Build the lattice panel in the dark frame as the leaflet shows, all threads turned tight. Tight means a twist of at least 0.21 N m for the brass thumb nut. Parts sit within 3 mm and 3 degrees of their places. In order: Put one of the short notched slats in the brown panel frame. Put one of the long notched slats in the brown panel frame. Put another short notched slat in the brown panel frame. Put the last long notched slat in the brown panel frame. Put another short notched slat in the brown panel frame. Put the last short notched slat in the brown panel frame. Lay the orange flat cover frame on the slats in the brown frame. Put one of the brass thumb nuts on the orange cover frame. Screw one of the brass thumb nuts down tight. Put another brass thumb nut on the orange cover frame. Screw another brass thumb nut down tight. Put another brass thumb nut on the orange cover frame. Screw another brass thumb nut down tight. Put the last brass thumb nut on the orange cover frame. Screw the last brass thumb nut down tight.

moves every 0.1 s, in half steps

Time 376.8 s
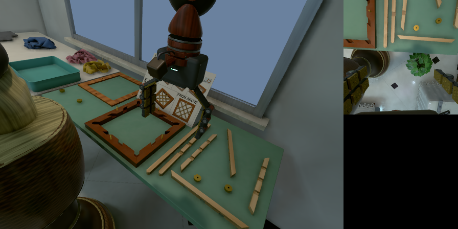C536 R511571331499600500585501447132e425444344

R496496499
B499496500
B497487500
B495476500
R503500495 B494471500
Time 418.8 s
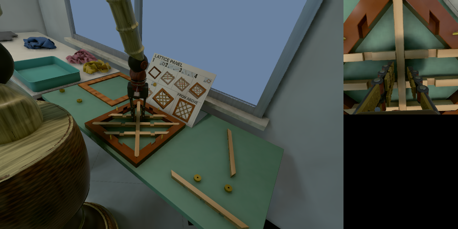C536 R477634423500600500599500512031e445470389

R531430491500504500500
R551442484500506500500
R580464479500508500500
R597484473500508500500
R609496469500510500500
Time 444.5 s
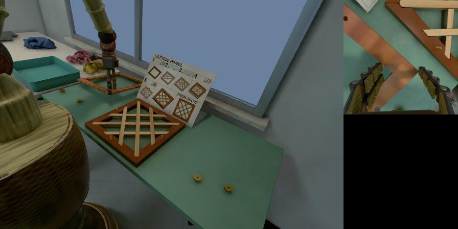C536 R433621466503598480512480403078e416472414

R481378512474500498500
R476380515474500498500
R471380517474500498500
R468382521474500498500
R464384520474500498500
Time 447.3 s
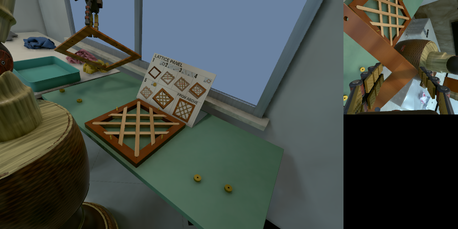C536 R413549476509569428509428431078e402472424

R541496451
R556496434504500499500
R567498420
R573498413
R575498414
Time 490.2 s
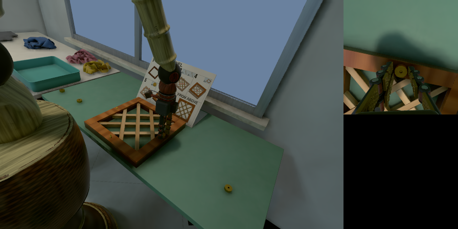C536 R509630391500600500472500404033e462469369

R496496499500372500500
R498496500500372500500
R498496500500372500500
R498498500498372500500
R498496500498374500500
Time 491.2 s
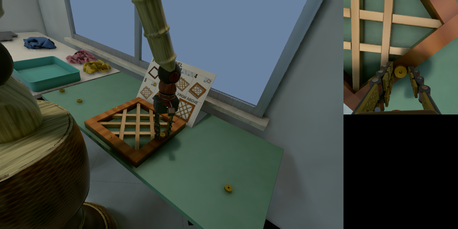C536 R509630391500600500592500538033e462469369

R496496499500372500500
R498498500500380500483
R498496500500416500500
R498496500500458500500
hold
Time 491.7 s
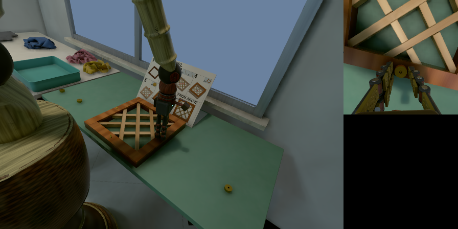C536 R509630391499600500534500594033e462469369

R498498500500506498500
R498498500500548500500
R498498500500594500500
R498496500500620500500
R496496499500626500500
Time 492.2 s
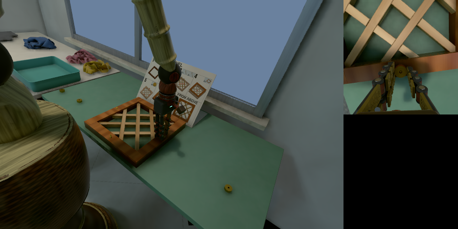C536 R509630391500600500577500564026e462469369

R496496499500626500500
R496496499500626500500
R496496499500626500500
R496496499500628500500
R496496499502626500500
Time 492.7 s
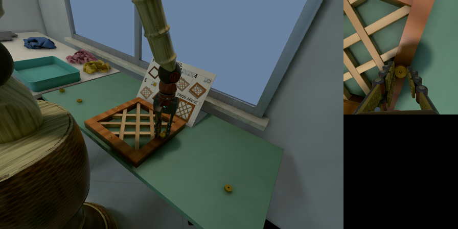C536 R509630391500600500592500460026e461469369

R496496499502626500500
R496496499500626500500
R496496499500626500500
R496496499500626500500
R496496499502626500500
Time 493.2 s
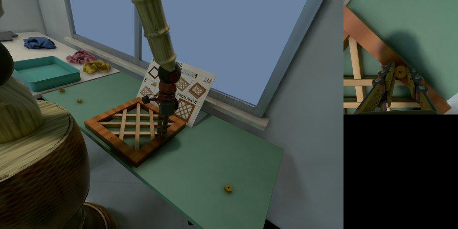C536 R509630391500600500505500400026e461469369

R496496499502626500500
R496496499502624500500
R498496500500612500500
R498496500500594500500
R498496500500570500500
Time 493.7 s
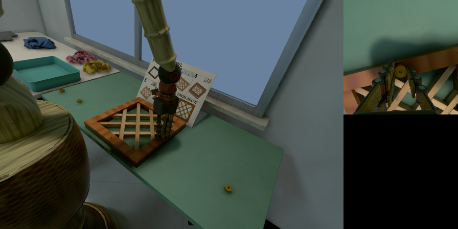C536 R509630391500600500419500441027e462469369

R498496500500552500500
R498496500500530498500
hold
hold
R498496500
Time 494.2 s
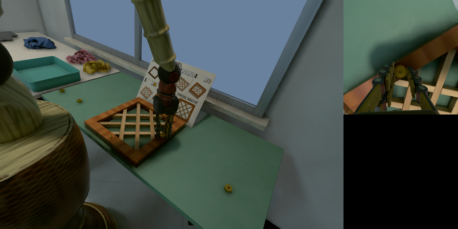C536 R509630391500600500407500462026e461469369

R498496500500506500500
R498496500500540500500
R498496500500580500500
R498496500500602500500
R498496500500600500500
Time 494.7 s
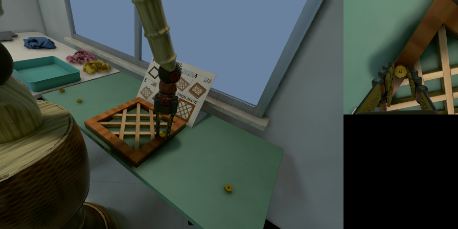C536 R509630391499600499401500515027e461469369

R498496500500578498500
R498496500500552498500
R498496500500538498500
R498496500500536500500
R498496500500536500500
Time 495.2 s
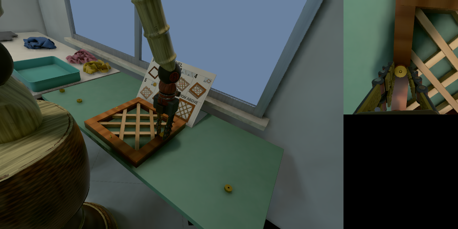C536 R509630391500600500417500556027e461469369

R498496500500490500500
hold
hold
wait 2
R498496500500498498510
hold
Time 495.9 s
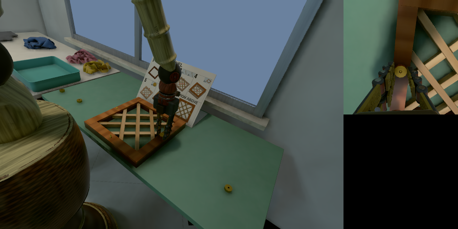C536 R509630391500600500413500549027e461469369

hold
hold
hold
hold
R496492499500500500505
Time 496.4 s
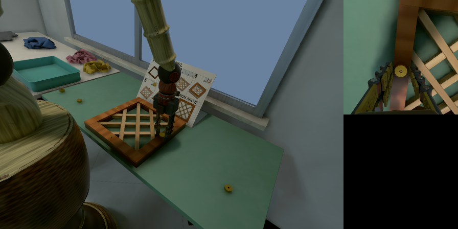C536 R509630391500600500413501549037e461469369

R496482499
R501466502500496500500
R510454509500484500500
R524450510500466500500
R541460500500442500500
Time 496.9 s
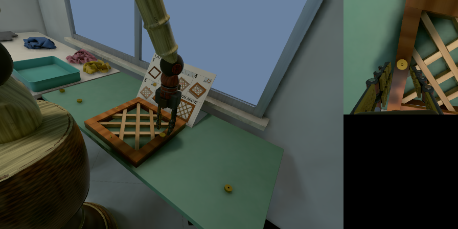C536 R511622392500600500408500538042e458465368

R559474480500424500500
R572490452500410502500
R579498431498402500500
R582500419498396500500
R581502415498396500500
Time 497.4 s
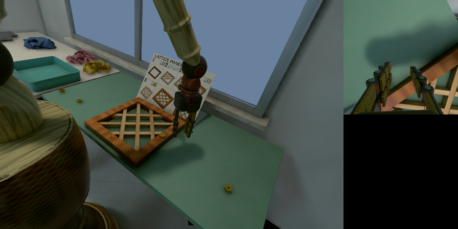C536 R530620380500600500408500462042e466468361

R581502413500396498500
R581502413500396498500
R581500413499396498500
R581502413497398497500
R581500413499398498500
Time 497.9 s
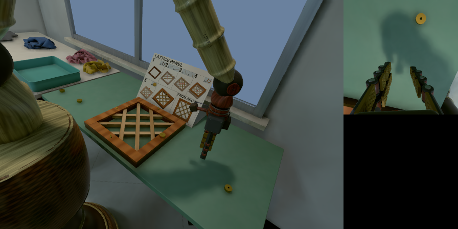C536 R552621358500600501473500404042e478476350

R579504415498398500500
R578508418499402498500
R567516428499414498500
R551526445499432498500
R534532463499454498500
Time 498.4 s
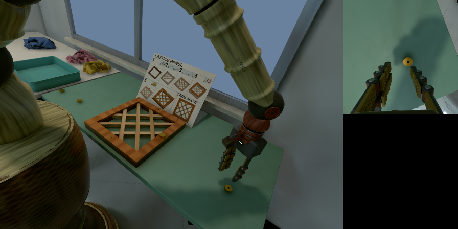C536 R571625339499600501549501413042e490488340

R515530481499476498500
R504520493499490498500
R496510499
R498500501
hold
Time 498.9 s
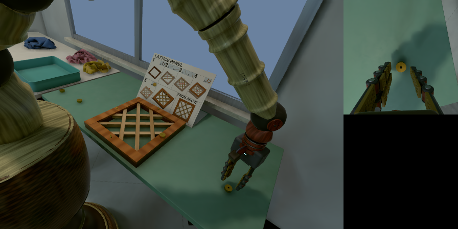C536 R573631337500600500559500419042e492493338

hold
hold
R495512497
R493528494500502500500
R493542496
R498540500500500500475
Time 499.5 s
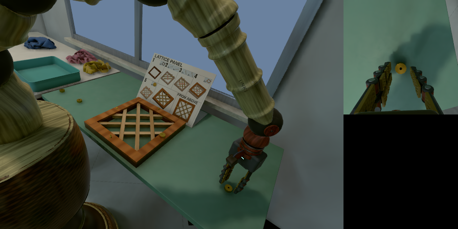C536 R572636336500600500558500418042e494496338

R498526500
R496510499
R496498499
hold
R498496500
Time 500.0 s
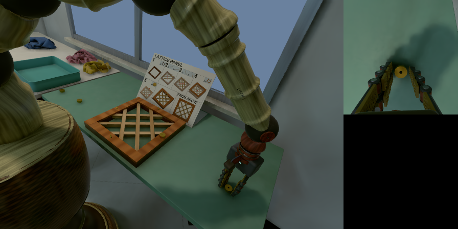C536 R572640336500600500558500419033e495498338

hold
hold
hold
R498484500
R496468501
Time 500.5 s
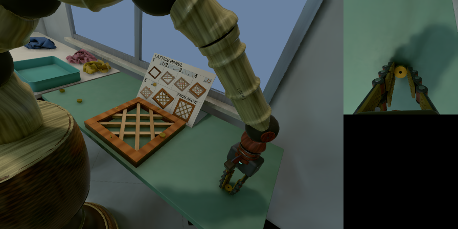C536 R572640336500600500558500419026e495498338

R492444508500494498500
R483432518500486500500
R471432540500468500500
R456448561500452502500
R440470584500434502500
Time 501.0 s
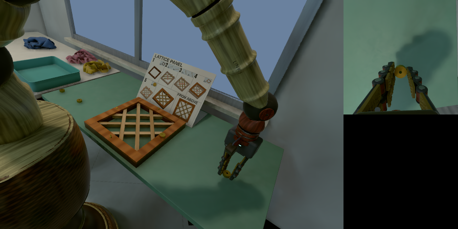C536 R567626344500600500574500432026e488486342

R432484598500422500500
R426494607500414500500
R426494607500414500500
R424496607500414502500
R426494605501414502500
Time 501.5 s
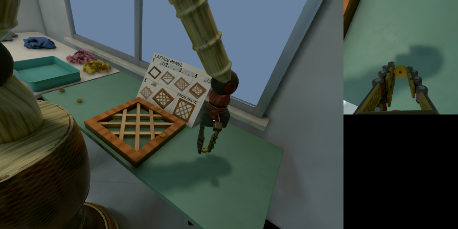C536 R549624370501600499600499499026e478478356

R426496607501414502500
R426496607502414500500
R424496607500414500500
R426494607502412500500
R426494607501412502500
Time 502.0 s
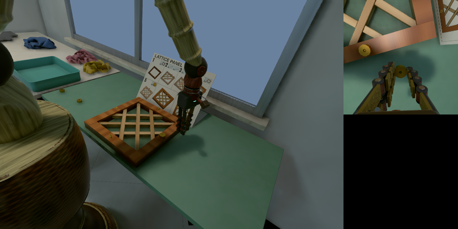C536 R531624397501600499573500569026e468473371

R426496607501414502500
R426496607500414500500
R426494607502414500500
R425494609501414502500
R426496605501416502500
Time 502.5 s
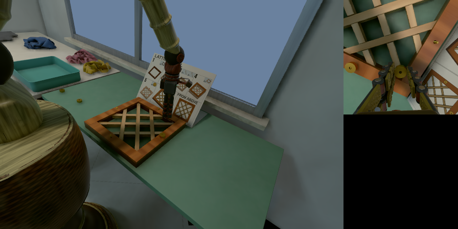C536 R512623425501600499505501600026e458472385

R433498597502424500500
R443498581502434500500
R461498558502454500500
R477498535501472502500
R490498514501486502500
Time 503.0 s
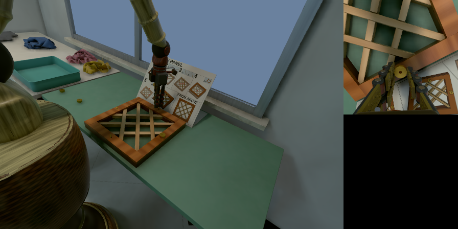C536 R499624443500600499456501590026e452474395

R497496503
hold
hold
hold
hold
R501496496
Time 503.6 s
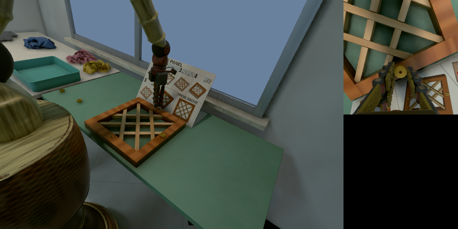C536 R499624444500600500454500589026e452474395

hold
hold
hold
R500498500
R501500502
R505502503
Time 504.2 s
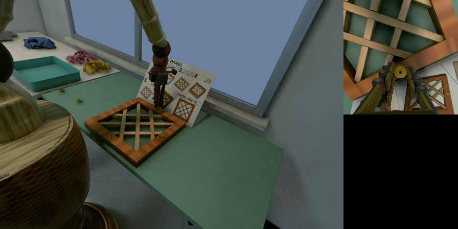C536 R500624444500600500454500589026e452474395

R507504504
R507504504
R507502504500500498500
R507502504
R505502503
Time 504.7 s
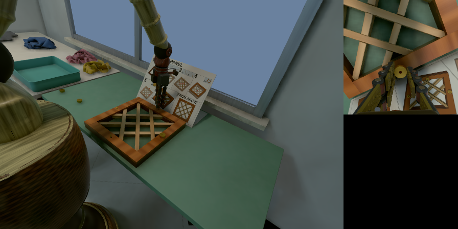C536 R502626445500600500454500589026e454476396

R504504501
R502504500
R499504498
R499504498
R499504498
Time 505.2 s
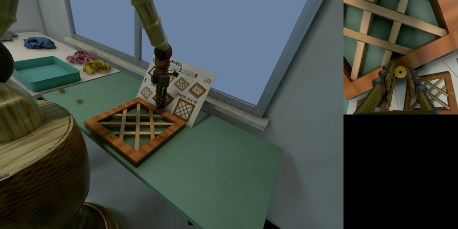C536 R502628446500600500454500589026e454477397

R498506500
R498506500
R498506500
R500504498
R499502498
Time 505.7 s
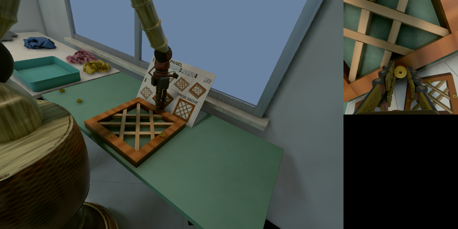C536 R502630446500600500454500589026e455479398

hold
hold
R500500498500550500500
R500500498500600500500
R500500498502626500500
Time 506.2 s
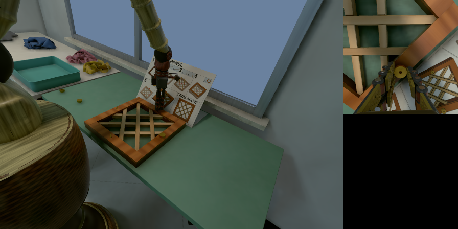C536 R502630446500600500495501600026e455479398

R500500498502628500500
R500500498502630500500
R500500498500630500500
R500500498500630500500
R500500498500630498500
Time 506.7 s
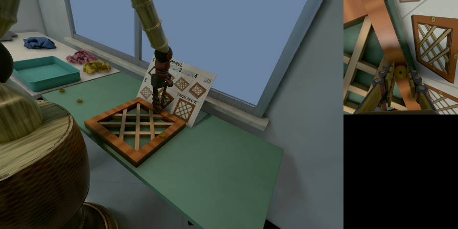C536 R502630446500600499588500548026e456479398

R500500498502630499500
R500500498502628499500
R500500498502628499500
R500500498500624500500
R500498498500596500500
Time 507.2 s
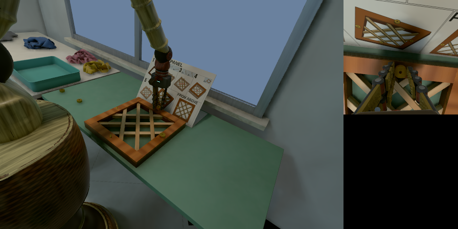C536 R502630446500600499583500444026e456479398

R500498498500566498500
R500498498502548499500
R500498498502544499500
R500498498500544500500
R500498498500548500500
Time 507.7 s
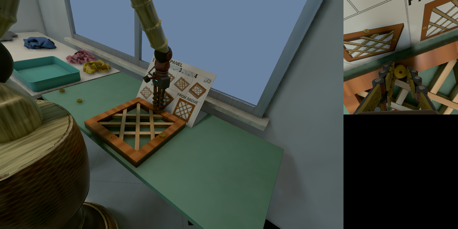C536 R502630446500600499553500415026e455479398

R499498498500576500500
R499498498500606498500
R499498498500624498500
R499498498502628499500
R499498498502628500500
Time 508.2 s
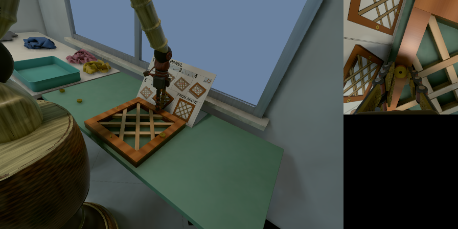C536 R502630446500600500460500408026e455479398

R499498498502628500500
R499498498502628500500
R499498498500628498500
R499498498500628498500
R499498498500620500510
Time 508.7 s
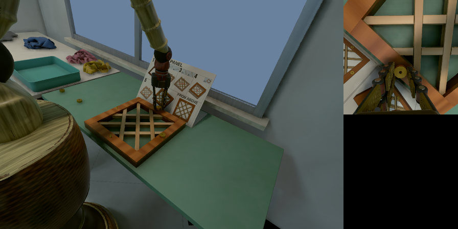C536 R502630446500600500400500496026e455479398

R499498498502584500507
R499498498500542500500
R499498498500514500500
hold
hold
